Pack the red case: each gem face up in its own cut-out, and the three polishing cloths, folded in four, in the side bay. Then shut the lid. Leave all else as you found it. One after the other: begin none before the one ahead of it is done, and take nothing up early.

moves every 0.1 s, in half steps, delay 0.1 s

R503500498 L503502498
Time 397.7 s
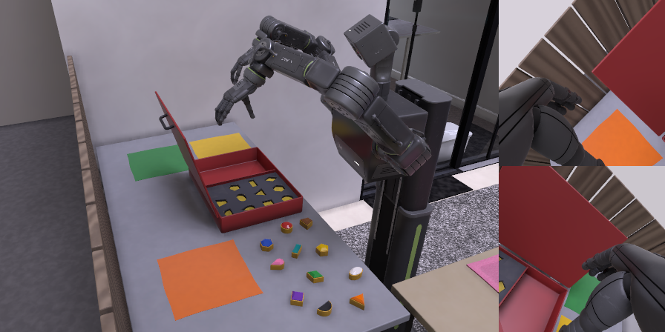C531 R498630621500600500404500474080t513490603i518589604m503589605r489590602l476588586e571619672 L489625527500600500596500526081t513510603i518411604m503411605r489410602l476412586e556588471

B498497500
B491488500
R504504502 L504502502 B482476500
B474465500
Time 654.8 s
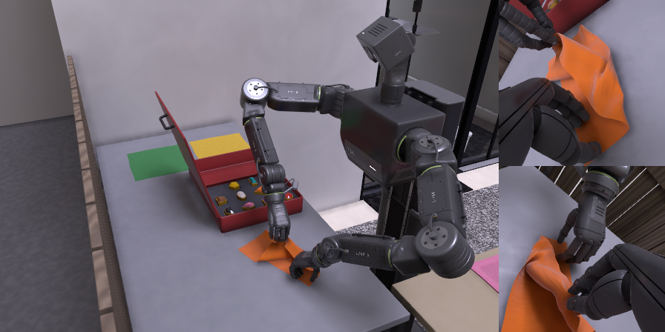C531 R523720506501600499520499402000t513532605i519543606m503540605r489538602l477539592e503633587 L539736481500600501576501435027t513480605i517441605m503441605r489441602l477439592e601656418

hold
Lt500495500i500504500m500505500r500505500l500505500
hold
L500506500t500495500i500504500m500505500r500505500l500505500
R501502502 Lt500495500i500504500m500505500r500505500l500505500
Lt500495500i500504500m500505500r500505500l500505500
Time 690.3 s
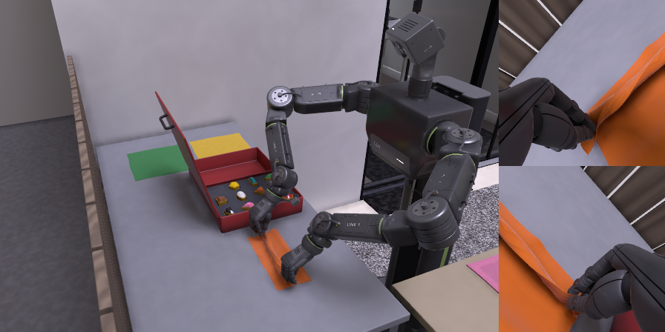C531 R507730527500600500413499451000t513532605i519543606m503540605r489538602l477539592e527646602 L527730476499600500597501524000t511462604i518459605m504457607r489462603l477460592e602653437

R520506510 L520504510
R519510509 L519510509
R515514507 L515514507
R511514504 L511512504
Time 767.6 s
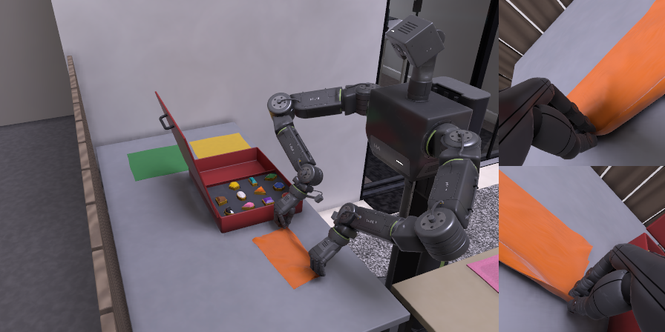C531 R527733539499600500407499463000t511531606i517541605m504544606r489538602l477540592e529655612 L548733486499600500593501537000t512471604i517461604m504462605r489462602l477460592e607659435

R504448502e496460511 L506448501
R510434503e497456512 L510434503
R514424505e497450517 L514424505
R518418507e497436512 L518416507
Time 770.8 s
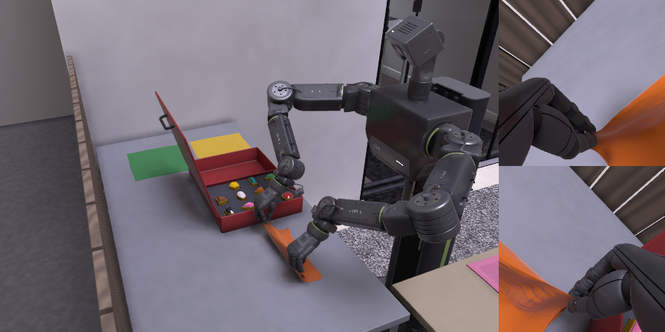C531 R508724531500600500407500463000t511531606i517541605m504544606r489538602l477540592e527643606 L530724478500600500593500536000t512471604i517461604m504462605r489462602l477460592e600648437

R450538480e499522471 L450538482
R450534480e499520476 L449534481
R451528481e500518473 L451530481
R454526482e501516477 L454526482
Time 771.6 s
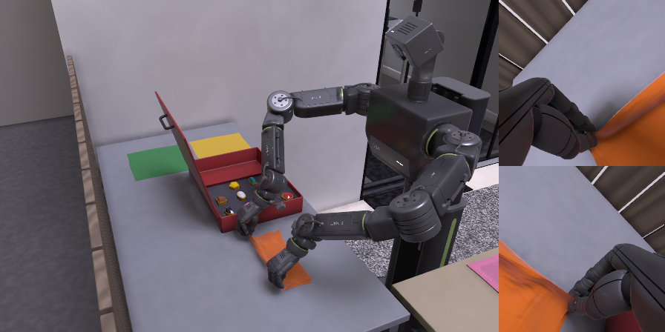C531 R494732526499600500407500463000t511531606i517541605m504544606r489538602l477540592e527649598 L515732472500600500593501537000t512471604i517461604m504462605r489462602l477460592e592652443

R486508495e501504487 L486508495
hold
hold
hold
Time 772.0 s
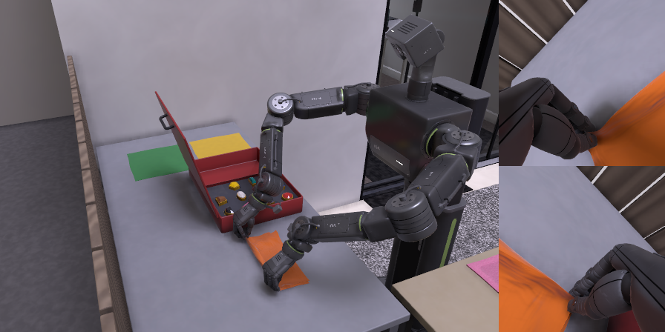C531 R492733525499600500407499463000t511531606i517541605m504544606r489538602l477540592e527650597 L513733472499600500593501537000t512471604i517461604m504462605r489462602l477460592e591653444

hold
R497504500 L497504500
R493508498t503515495m500495498 L493508498m500502499
R485508493t502508497i500499499m500500499r499506501l498505501 L486508495t501494498i500499500m500496500r499494501l498495501
R478506491t502496499i501513502m500510500r499512501l498515501 L480506493t500504500i501487502m500488501r499486501l498485501
R473504490t501488499i501518501m500517500r499522501l500521501 L473504490t500510500i500479501m500480501r500481500l500480500
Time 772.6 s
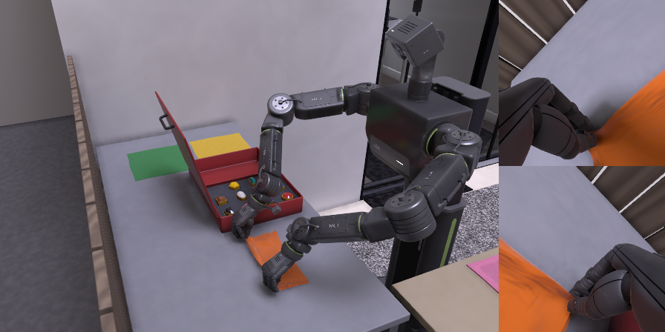C531 R491734524499600500407499463000t511530605i517541605m504544606r489540602l476541592e527650596 L513734471499600500593501537000t512471604i517461604m503461605r489460603l476459592e591653445

R472502489t501486499i500519500r501515500l501515500 L470502490t500512500i500480501m500484500r501483499
R472502489t500490500i500513499r502507499l501507499 L469502488t500508500i500486499m500489500r501490499
R472500489t500496500i500505499m500503499r501504499l501504499 L472500489i500495499l501495500
R473498490m500501499 L474498489l501497500
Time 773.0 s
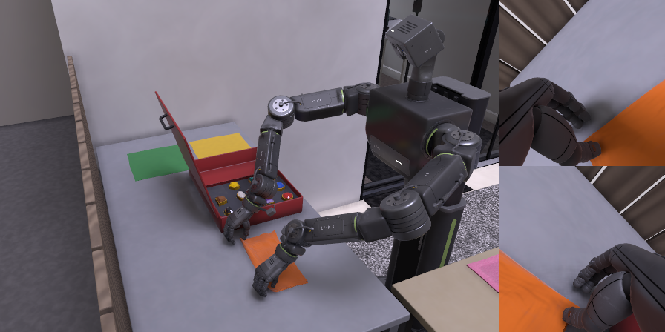C531 R487734523499600500407500463029t513518604i517560606m504560606r489558603l476560593e527651594 L508734470499600500593501537028t512481604i517440606m503442605r489440602l476440592e589654447

R476492491 L477492489r500499500
R482478493 L482478493
R489464496498498501500t500498500i500502500m500502500r500502500l500503500e497474500 L489464496498502501500t500502500i500498500m500497500r500498500l500498500
R497454500498490501500t500494500i500507500m500506500r500507500l500507500 L502454499500510500500t500506500i500493500m500493500r500493500l500493500
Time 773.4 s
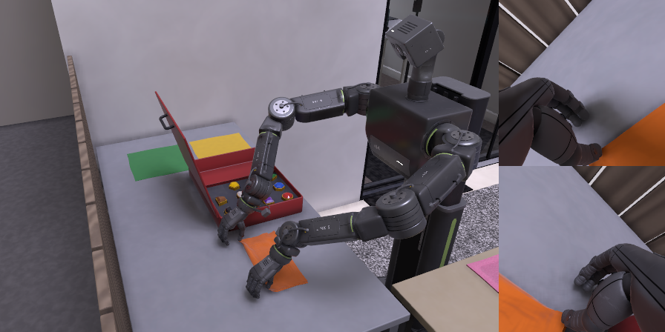C531 R483732521499600500407499463031t512517604i518561606m504561605r489561602l477563592e527651592 L504732468499600500593501536031t512483604i517439605m503439606r489438602l477437592e587653448

R507450502500480500500 L511452502500520500500t500506500r500494500l500494500
R511450504500472500500m500504500 L521452505500528500500
R514452505500466500500 L525456504500534500500e524460472
R514458505500464500500 L529462506500536500500
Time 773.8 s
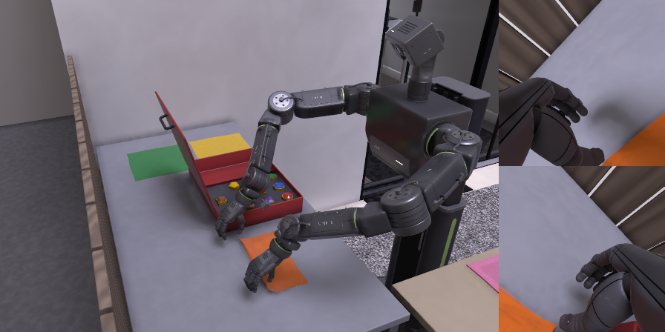C531 R483725521499600500411499454043t512512605i518567606m503567605r489568602l477570592e527645595 L505725468499600499596501527043t512488604i517433605m503433606r489432602l477431592e590648444

R516464505500460500500 L530468507500540500500
R518472504500460500500 L533474508500540500500
R519476506500458500500 L536478508500542500500
R519480506499458498500 L537482510500544500500
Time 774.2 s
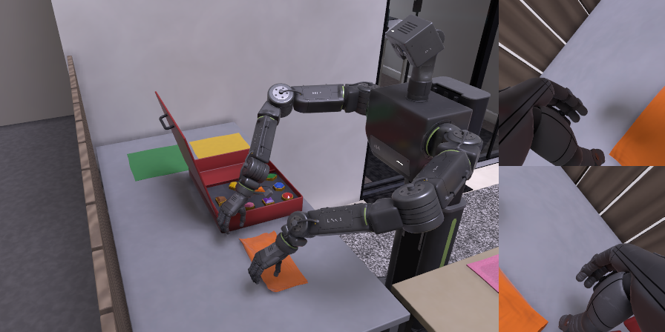C531 R485719521499600500422499437043t512511604i518567606m503568605r489568602l477570592e527641600 L510720469499600499600501507044t512489604i517432605m503432606r489432602l477430592e595644440

R520480507499458498500 L540484510502544499500
R522482506499456498500e502492526 L544484512502546499500
R523484508500454500500 L547486513502546499500
R524486505498454501500 L548486514500548500500
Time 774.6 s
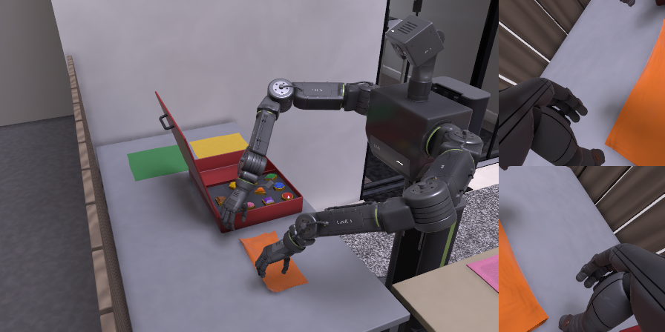C531 R488717522500600500436499423044t512511604i518568606m503568605r489568602l477570592e527638603 L515718470499600500599501487044t512489604i517432605m503432606r489432602l477430592e599641438

R525488507498452501500 L551488515500550500500
R526490505500452500500 L553490515500552500500
R528492507500450500500 L557494517502552499500
R529494509500448500500 L559496519502554499500
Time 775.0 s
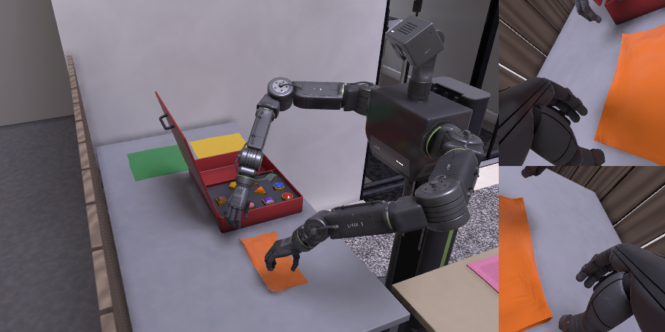C531 R492714523499600499460499408044t512511604i518568606m503568605r489568602l477570592e527640608 L523715472499600500591501459044t512489604i517432605m503432606r489432602l477430592e605639434

R529496509500450500500 L559498519502552499500
R522498506500462500500 L543498515502540499500
hold
hold
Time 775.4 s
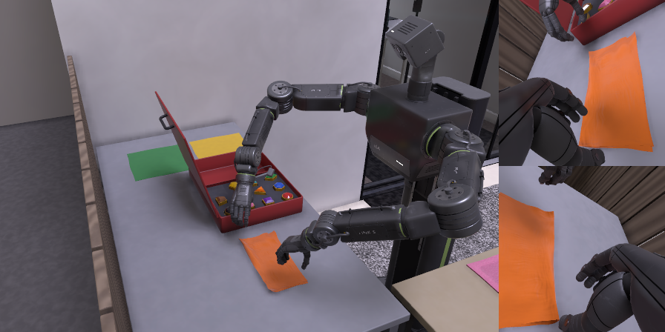C531 R495713524499600499483499401044t512511604i518568606m503568605r489568602l477570592e527645611 L531715475499600500578501437044t512489604i517432605m503432606r489432602l477430592e610642431

L507502502500504500500
L504502502
hold
R503502500500498500500t500498500i500502500m500502500r500502500l500502500 L502502503500502500500t500502500i500498500m500498500r500498500l500498500
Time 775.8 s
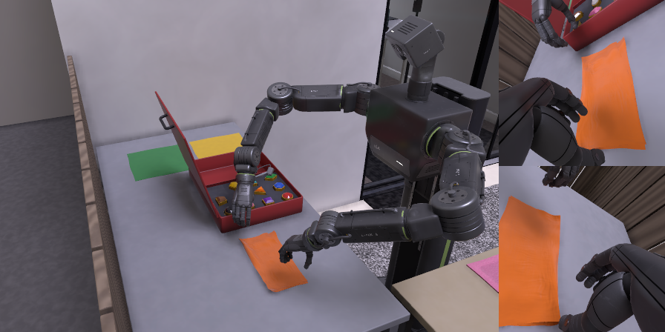C531 R496713524500600499485499401044t512511604i518568606m503568605r489568602l477570592e527645611 L531715475499600500576501435044t512489604i517432605m503432606r489432602l477430592e610642431

R502502493500486500500t500496500i500504500m500504500r500503500l500503500 L504502512500514500500t500504500i500497500m500496500r500496500l500497500
R503504483500474500500m500503500r500503500l500503500 L505504524500528500500i500497500l500497500
R505506476499464498500 L506506535500538500500
R506510471497460500500e499530461 L505508544500542500500
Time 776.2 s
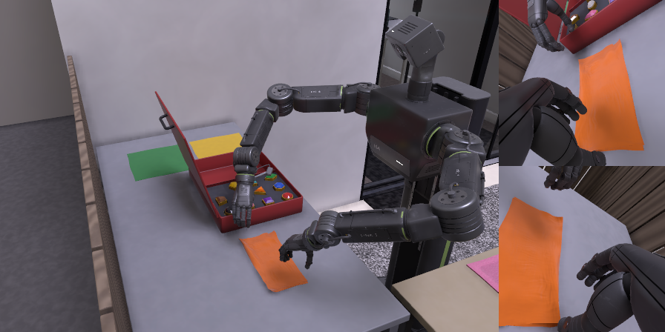C531 R496714523500600500493499400050t512508605i518571606m503571605r489571602l476573592e527648608 L532715477499600500571501429050t512492604i518429605m503429606r489429602l477427592e609644431

R508512467497460500500 L504512546500540500500
R511514464498462501500 L501514549501538502500
R512516462498466501500 L500516550500534500500
R513518461500470500500 L497518550500528500500
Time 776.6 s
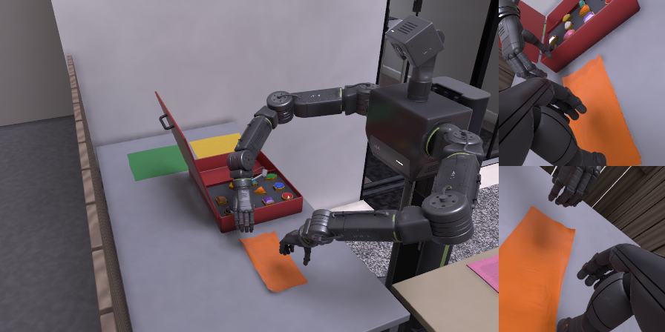C531 R496715518500600499511499401051t512508605i518571606m503571605r489571602l476573592e527651603 L532716483499600500556500417051t512492604i518429605m503429606r489428602l477427592e606646433

R515520459500474500500 L494518552500524500500
R518522457500478500500 L490520554500520500500
R520526450498480501500 L487524559500516500500
R522530446497482500500 L485526563500514500500e452512536
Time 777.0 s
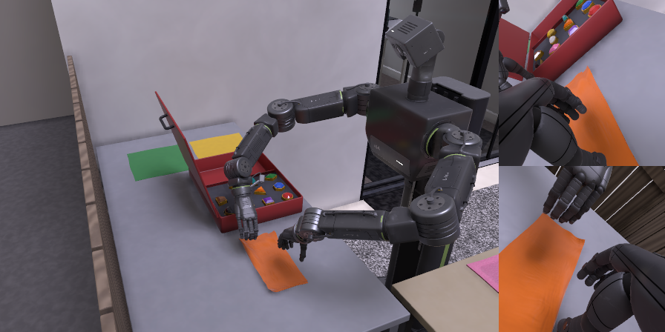C531 R499718511501600499527499404051t512508605i518571606m503571605r489571602l476573592e528656593 L531719491500600500543500410051t512492604i518429605m503429606r489428602l477427592e599650438

R523534443497484500500 L483532565501510502500
R524538445498488501500 L483534562501508502500
R520538453498492501500 L486538552
R517540465 L490538540500504500500
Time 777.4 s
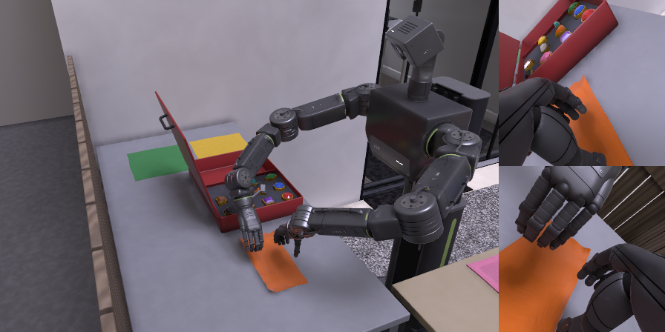C531 R502723503501600498535497407051t512508605i518571606m503571605r489571602l476573592e531661583 L528724501500600501538501407051t512492604i518429605m503429606r489428602l477427592e592653443

R512542476 L491540529
R510544483 L494542522
R508546487 L496544515
R506546491 L497544510
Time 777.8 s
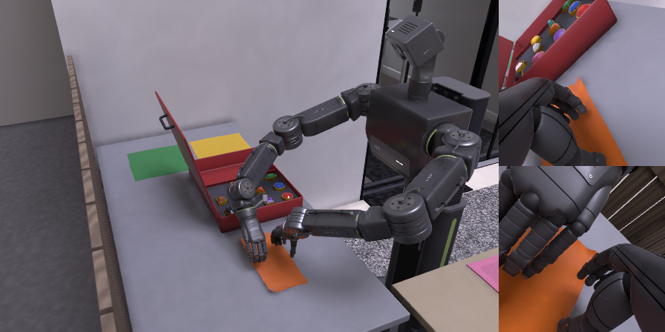C531 R504729499501600497537497407051t512508605i518571606m503571605r489571602l476573592e533665577 L527730505500600501536501407051t512492604i518429605m503429606r489428602l477427592e590657447

R504534495 L499532506
L501520504
hold
hold
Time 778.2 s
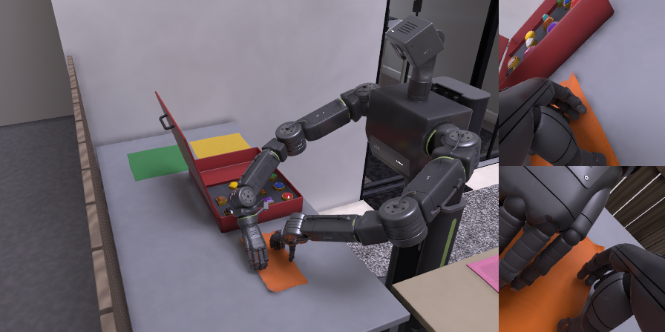C531 R504734497501600497537497407051t512508605i518571606m503571605r489571602l476573592e535668575 L526735506500600501536501407051t512492604i518429605m503429606r489428602l477427592e589660448

hold
hold
R501504502501498502500 L503502500
R501506502503498500500 L503506500
R503508500504500502500 L503508500
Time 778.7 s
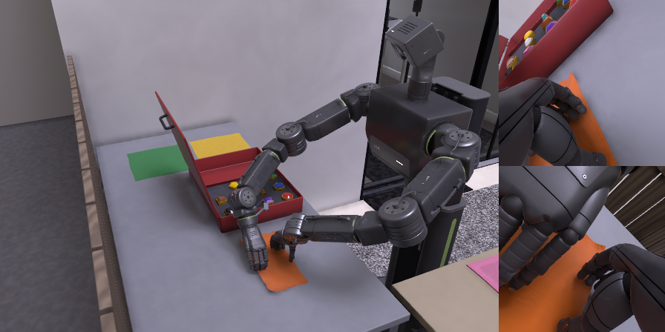C531 R504735498501600498537498407051t512508605i518571606m503571605r489571602l476573592e535668574 L526735506500600501536501407051t512492604i518429605m503429606r489428602l477427592e589660448

R503510500503500500500 L500512500
R503510500 L500512500
R501510502 L500512500
R501512502
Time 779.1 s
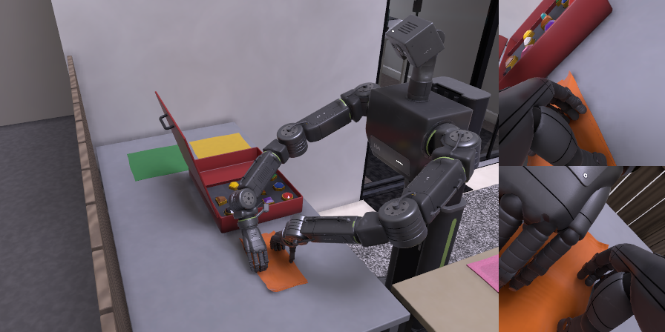C531 R504736497500600499537499407051t512508604i518571606m503571605r489571602l476573592e536668573 L526736506500600501536501407051t512493604i518429605m504429605r489428602l477427592e589661448

hold
Rt501500500
R501510502 L502510499
hold
Lt501499501
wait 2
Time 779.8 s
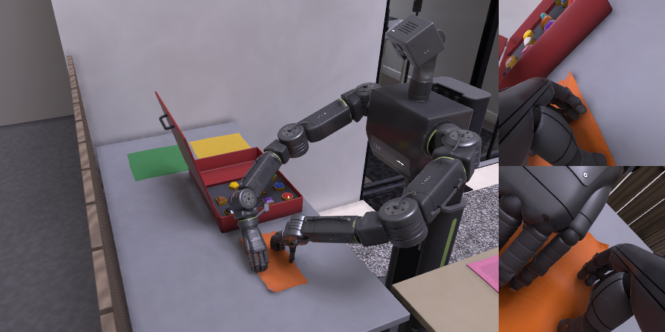C531 R504736497500600499537499407051t512507604i518571605m503571605r489571602l476573592e536669573 L526736506500600501536501407051t512493605i518429605m504429605r489428602l477427592e589661448

Rm500501501
hold
Rt502501501 Lt501499500
Rt501506500i500496499m500495500r500495500l500496500 Lt500497500i500505500m500505500r500505500l500504500
Rt501505500i500496500 L500510500
Ri500495500m500495500r500495500l500496500 Li500505500m500505500r500505500l500504500
Rt500505500i500495500m500495500r500495500l500496500 Lt500496500i500505500m500505500r500505500l500504500
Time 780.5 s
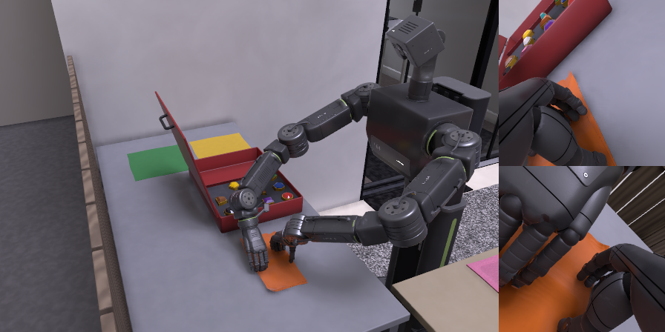C531 R504736497500600499537499407046t512509604i518568605m503567605r489567602l477569592e536669573 L526736506500600500536500407047t512492605i517433605m504432605r489433602l477431592e589661448

R501508502i500495500m500495500r500495500 L502508499i500505500m500505500r500505500
Rt500505500i500495500m500495500r500495500l500497500 Lt500501500i500505500m500505500r500505500l500503500
R500510503i500495500m500495500r500494500l500497500 Li500506500m500505500r500505500l500503500
Rt501505500i500495500m500495500r500494500l500496500 L501510502i500506500m500505500r500505500l500504500
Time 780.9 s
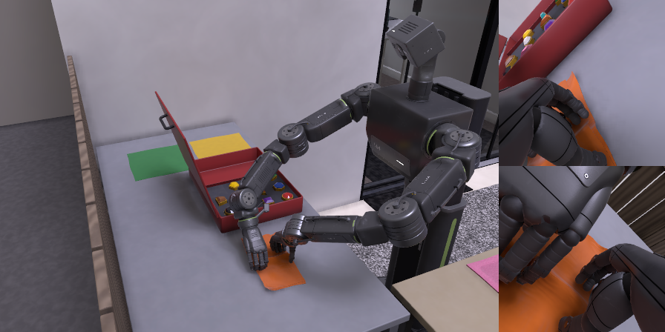C531 R504736497500600499537499407039t512511604i518563605m503561605r489561602l476565592e536669573 L526736506500600500536500407041t513492605i517438605m504438605r489439602l477435592e589661448

Rt501505500i500495500m500495500r500494500 Li500506500m500505500r500505500
Rt500506500i500495500m500495500r500494500l500496500 Li500506500m500505500r500505500l500504500
R500508500i500495500m500495500r500494500l500496500 Li500506500m500505500r500505500l500504500
Rt500506500i500495500m500495500r500494500l500495500 Li500506500m500505500r500505500l500505500
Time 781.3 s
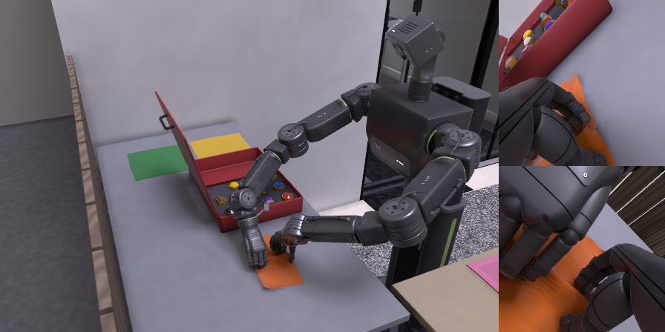C531 R504736498500600499537499407030t512514604i518557605m503555605r489553603l476561592e536669573 L526736506500600501536501407036t512493605i517445606m504444605r489445602l477440592e589661448

R500510500t500506500i500495500m500495500r500494500l501494500 Li500506500m500505500r500505500l500505500
Rt500506500i500495500m500495500r500494500l501494500 Li500506500m500505500r500505500l500506500
R501510502t500506500i500495500m500495500r500494500l500494500 Li500506500m500505500r500505500l500506500
Rt500506500i500494500m500495500r500494499l500494500 Li500506500m500505500r500506500l500506500
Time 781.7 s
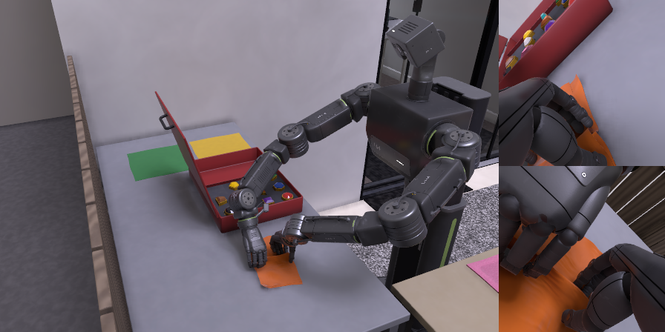C531 R504736497500600499537499407019t512518605i518552606m503549605r489546603l477553592e536669572 L526736506500600501536501407029t512493605i517453606m504451605r489451602l476446592e589661448

Rt500506500i500494500m500495500r500494499l500494500 Li500506499m500505500r500506500l500506500
Rt500507500i500494500m500495500r500495500l500494500 L503510498500500500500i500506498m500505500r500506500l500506500
Rt500508499i500493499m500494499l500494499 Li500505498m500505500r500506500l501506500
Rt500509499i500492498m500494499l500494499 Lm500504500l501507499
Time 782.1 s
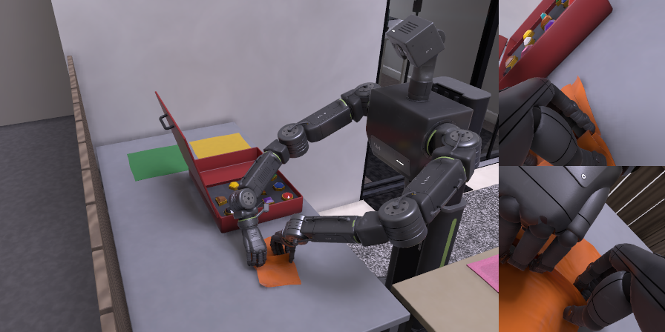C531 R504736497500600499537499407011t512522605i518547606m503544606r489539603l477546592e536669573 L526736506500600501536501407021t512493605i517460604m504457605r489459603l476454592e589661448

Rt500505500i500492498m500494500l500495500 Lm500504500
Rt500504499m500499499 Lt501487499i500499501m500500499
Rt501510498i499497499m500497499 Lt502482498i500502499m500501499l500501500
Rt501516496i499494498m501495498 Lt502480497i500504498m500502499
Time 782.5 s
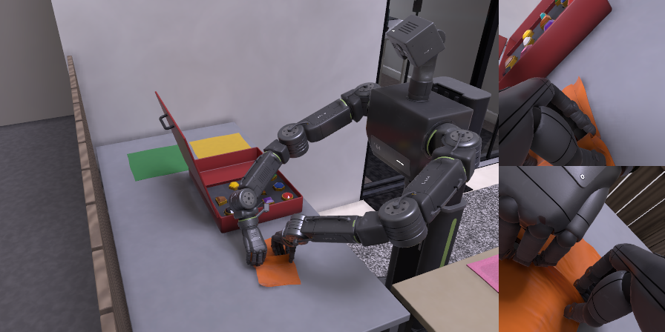C531 R504736497500600499537499407005t512524605i518541605m503542606r489538603l476540592e536669573 L526736506500600500536500407015t511489604i517461604m504461604r489462603l477460591e589661448

Rt501517496i499494498 Lt502485498
Li499504498m500504499
Ri499494498m500495498 Lt501489498i499505498
Ri499493497 L500508500
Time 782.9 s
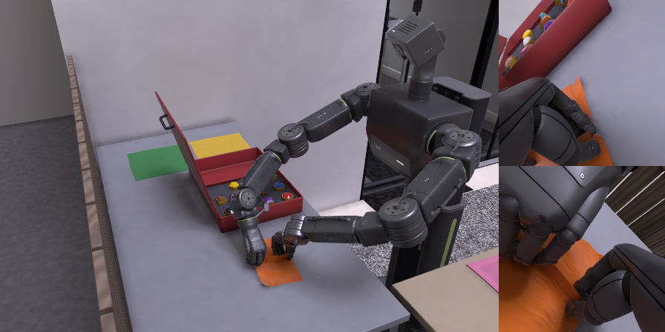C531 R504736497500600499537499407002t512526605i518541605m503541606r489538603l476540592e536668573 L526736506499600501536501407005t512480604i518462604m503461605r489462603l477460592e589661448

Lt501489498
Rt501515495
hold
Rm501495498
hold
hold
Rt501515496
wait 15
Rt502519494i498490496m500494497 Lt501485497i498508497m501505499
R502510503t502522492i498489495m500493496 Lt502482496i498509496m501506498
R502508503 Lt502482495
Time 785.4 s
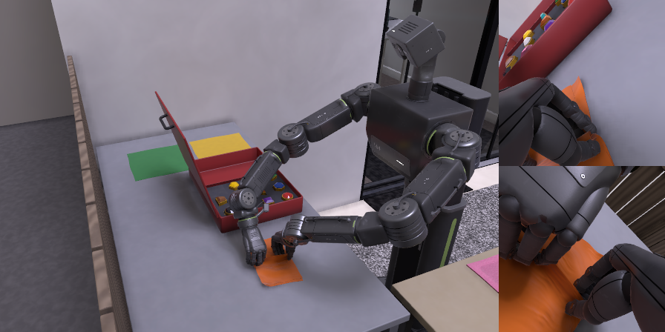C531 R504736497500600499537499407001t512527605i518542605m503540606r489538603l476540592e536669573 L526736506499600501536501407001t513477604i517463604m503462605r489462603l477460592e589661448

R501506502i499488495 L503506500t502483495
hold
hold
Rt502523492m502493497
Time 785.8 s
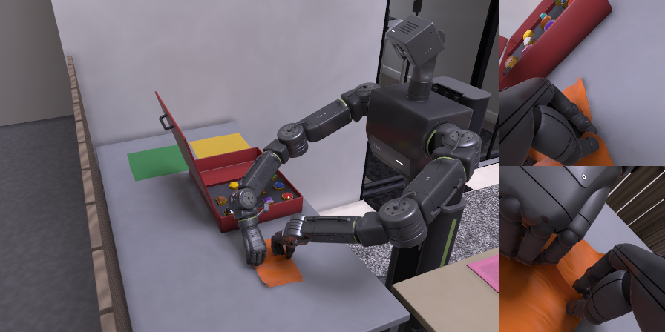C531 R504736497500600499537499407000t512527605i519541605m502540605r489538603l476540592e536668573 L526736506499600501536501407000t513476604i518463604m503463605r489462603l477460592e589661448

hold
hold
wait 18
R500502503 L501502502502498499500
R500498503 L501494502
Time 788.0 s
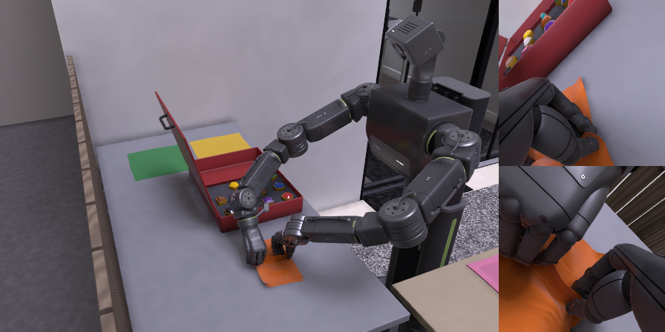C531 R504735497500600499537499407000t513528605i520541605m503540606r489538603l476540592e536668573 L526736506499600501536501407000t513476604i518463604m503463605r489462603l477460592e589661448

R500492503 L501488502
R500484503 L501482502
R502478503i497489495 L503478500t502483495
R502476503 L503476500
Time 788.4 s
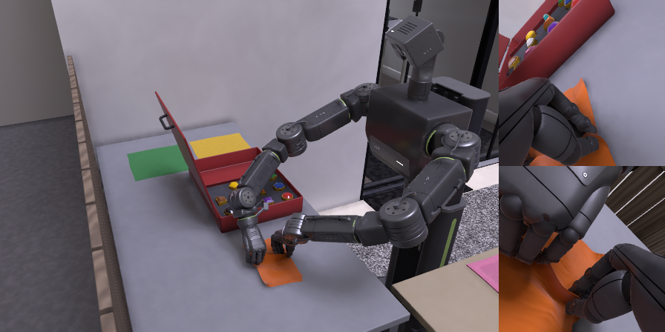C531 R504734498500600499537499407000t512528605i518540605m503540606r489538603l476540592e535667575 L526733506500600501537501407000t513475604i518463604m503463605r489462603l477460592e590660447

R503474500 L503474500
R501472502 L501472502
R501468502 L501468502
R501468502 L501468502
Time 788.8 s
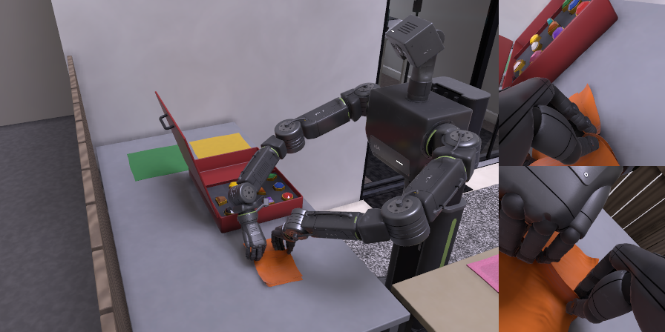C531 R504729498500600499537499407000t512528605i514541605m503540606r489538603l476540592e533665577 L526729506500600501537501407000t513475604i518463604m503462605r489462603l477460592e590657446

R501476502 L503476500
hold
hold
hold
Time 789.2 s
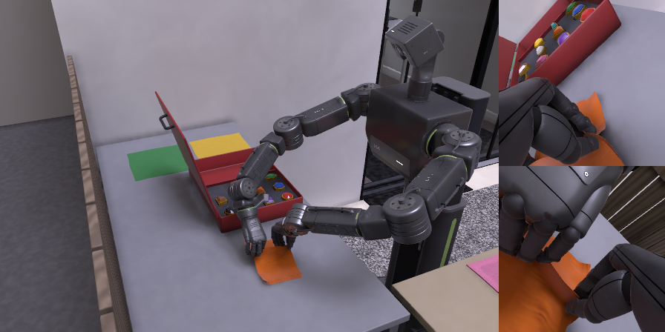C531 R504726498500600499537499407000t512528605i514541605m503540606r489538603l476540592e532663578 L526726506500600501537501407000t513475604i518463604m503462605r489462603l477460592e590656446

hold
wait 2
R503488500 L501490502
R504476502 L500478500
R504466502 L500466500e499474496
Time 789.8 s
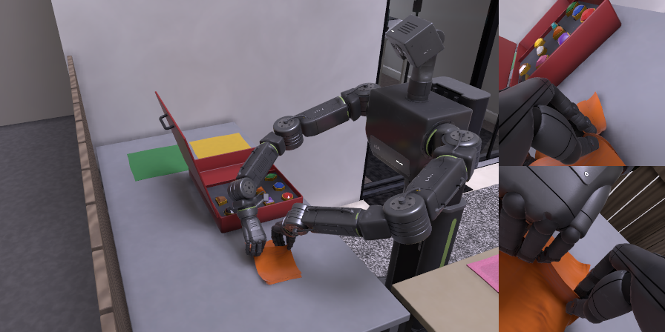C531 R504725498501600499537499407000t512528605i514541605m503540606r489538603l476540592e532663578 L526725506500600502537501407000t513475604i518463604m503462605r489462603l477460592e590655445

R504460502 L500462500
R503458500 L501458502
R501456502 L501458502
R501456502e492466509 L501456502
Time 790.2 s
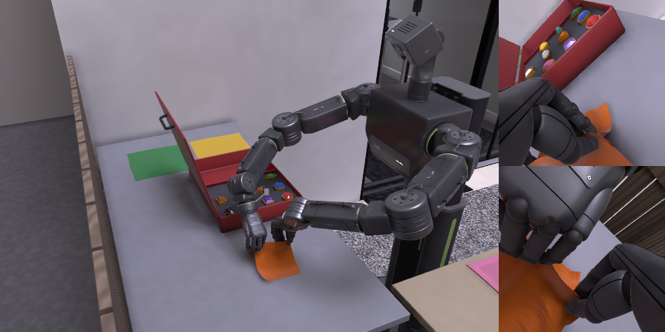C531 R504719498500600499537499407000t512528605i514541605m503540606r489538603l476540592e531659580 L526719506500600501537501407000t513475604i518463604m503462605r489462603l477460592e591651444

R503458500e492470506 L501458502
R503468500 L501468502
hold
hold
